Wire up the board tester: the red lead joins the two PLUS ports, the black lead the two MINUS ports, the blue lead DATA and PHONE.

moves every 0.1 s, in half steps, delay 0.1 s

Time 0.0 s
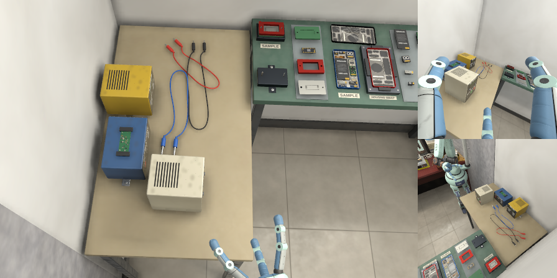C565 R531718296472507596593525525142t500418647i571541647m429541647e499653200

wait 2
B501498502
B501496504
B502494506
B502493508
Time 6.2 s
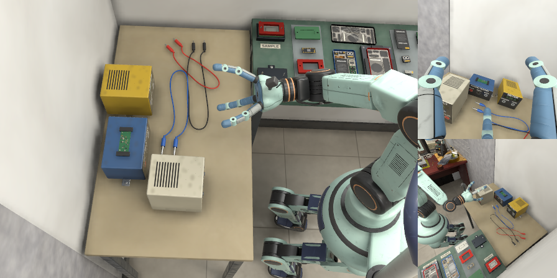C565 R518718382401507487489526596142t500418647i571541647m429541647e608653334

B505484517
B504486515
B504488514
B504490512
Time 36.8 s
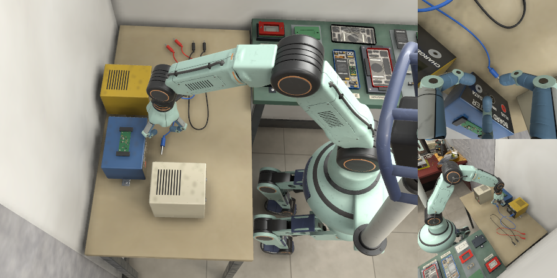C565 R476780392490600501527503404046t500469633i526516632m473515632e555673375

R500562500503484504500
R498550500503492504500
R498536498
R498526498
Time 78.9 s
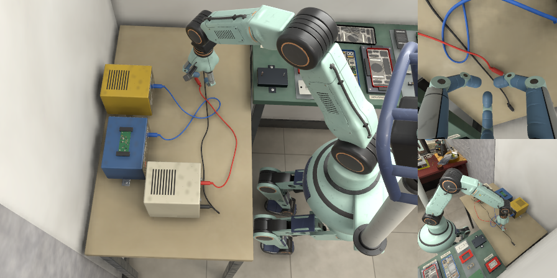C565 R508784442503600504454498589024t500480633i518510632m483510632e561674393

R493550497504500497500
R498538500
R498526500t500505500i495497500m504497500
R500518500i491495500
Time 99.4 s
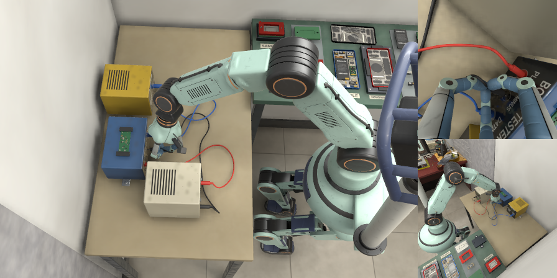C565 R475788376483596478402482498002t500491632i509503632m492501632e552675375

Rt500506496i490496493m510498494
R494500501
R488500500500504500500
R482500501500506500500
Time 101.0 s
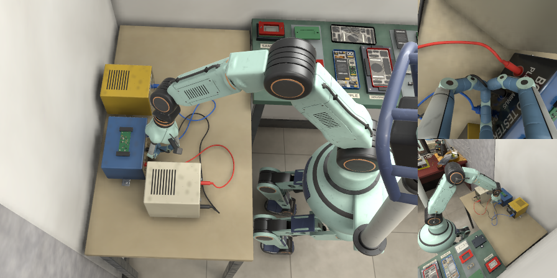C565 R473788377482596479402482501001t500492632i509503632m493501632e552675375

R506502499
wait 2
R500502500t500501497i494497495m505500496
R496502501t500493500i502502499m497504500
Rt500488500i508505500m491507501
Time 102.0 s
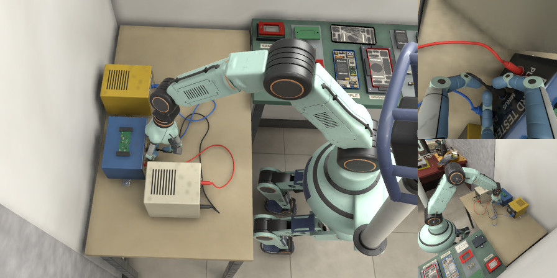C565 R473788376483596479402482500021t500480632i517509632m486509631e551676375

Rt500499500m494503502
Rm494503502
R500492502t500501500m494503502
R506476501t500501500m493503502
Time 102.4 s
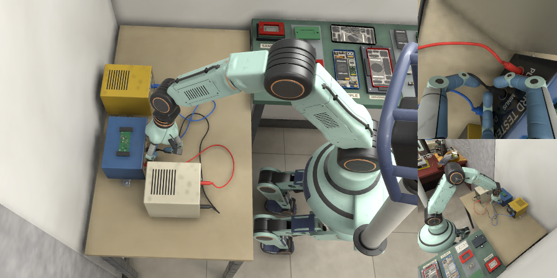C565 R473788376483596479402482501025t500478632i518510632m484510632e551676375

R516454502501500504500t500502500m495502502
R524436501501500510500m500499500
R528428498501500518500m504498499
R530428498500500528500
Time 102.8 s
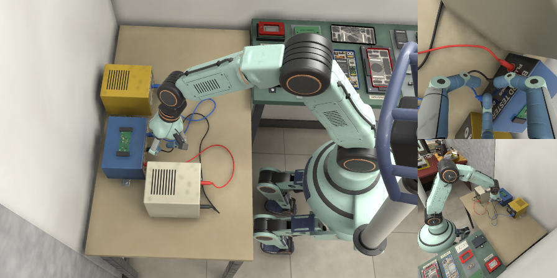C565 R476777376477595480403477501027t500480632i518510632m479512634e558670373

R532432497501498536500m503498499
R536430495502498542500
R536428495503500546500t500488501i511506501m490506501
R538426497503500548500t500485506i518510511m482510511
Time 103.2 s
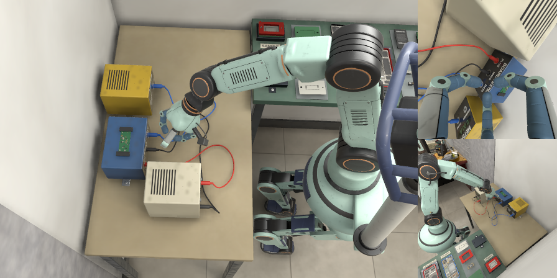C565 R483761375451585481413450499025t500480633i518510632m482510633e579658370

R536430499505500546500t500481511
R530442500506502540500t500489509i510506508
R522454499505500532500
R516462498504500526500
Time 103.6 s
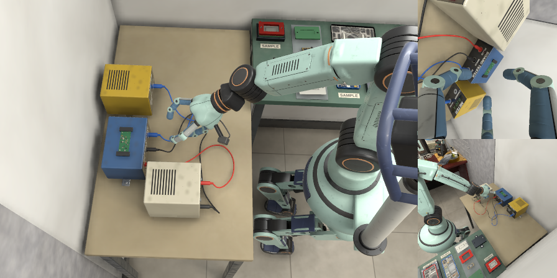C565 R490746375426566485434425498064t500460643i535520643m465520643e600653364

R510474499503500518500
Rt500499499
Rt500499500
R498500500t500499500
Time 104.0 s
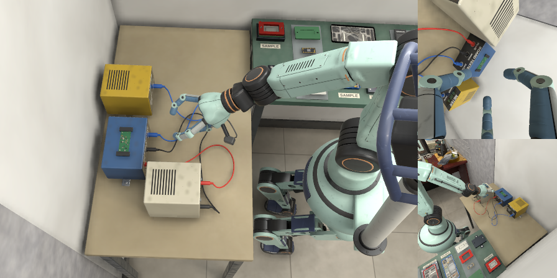C565 R491742375420558486442418496065t500460643i535520643m464520644e606652362

hold
hold
hold
hold
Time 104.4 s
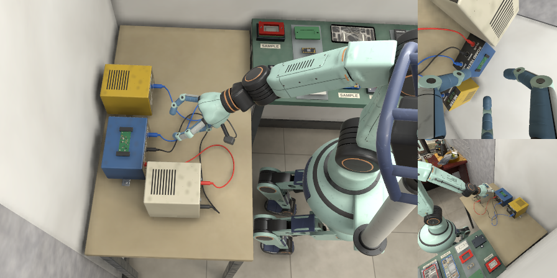C565 R491742375420558486442419496066t500459643i535520643m464520644e606652362

hold
hold
hold
hold
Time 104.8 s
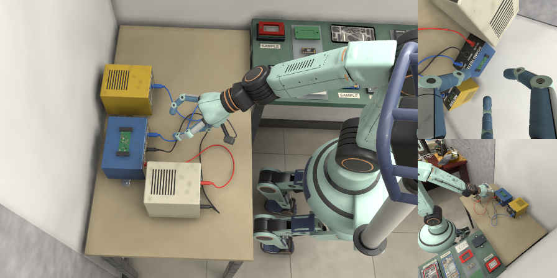C565 R491742375420558486442419496066t500459643i535520643m464520644e606652362

done
